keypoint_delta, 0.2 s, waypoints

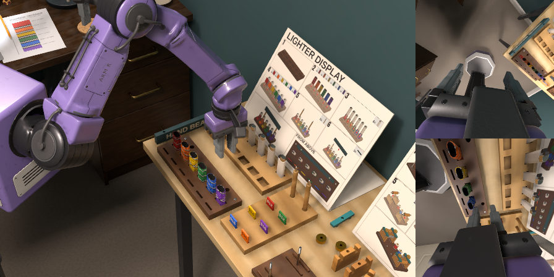R 44 1090 1105, 1 100 0, 86 0 51, 25. L -276 901 1372, 0 100 0, 86 0 -51, 94. Base. Camera 1225, 0 69 72, 100 0 0

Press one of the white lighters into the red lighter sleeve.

R518496627499501500500501500 L500500500 B500500500
